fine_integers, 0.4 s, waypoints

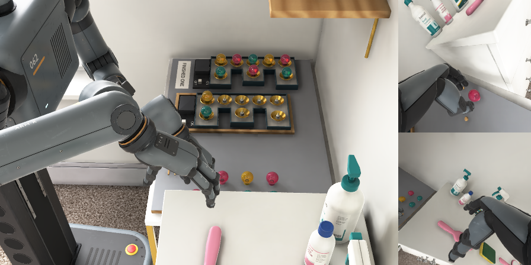R 450 -241 1161, -1 -1 -100, 100 0 -1, 96, tips 17 -13 122, 29 106 123, 6 107 125, -18 107 121. L 432 -6 858, 1 0 -100, -91 41 -1, 39, tips 17 -19 123, 26 -74 124, 6 -74 124, -13 -40 66. Camera 586 -766 1850, -13 68 -72, 99 15 -3
44996,-24085,116134,-22139,-22251,226,9600,1685,-1272,12193,2907,10604,12347,560,10708,12459,-1798,10687,12105,43210,-607,85787,-17000,26293,-60,3923,1712,-1874,12346,2605,-7444,12428,560,-7448,12420,-1313,-4041,6631

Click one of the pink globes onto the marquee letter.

45029,-23988,116150,-22099,-22296,228,9600,1682,-1267,12195,2905,10593,12351,560,10697,12462,-1797,10676,12109,42833,-1329,83170,-17131,26229,-144,4604,1712,-1574,12346,2605,-7844,12428,560,-7848,12420,-1334,-4031,6554
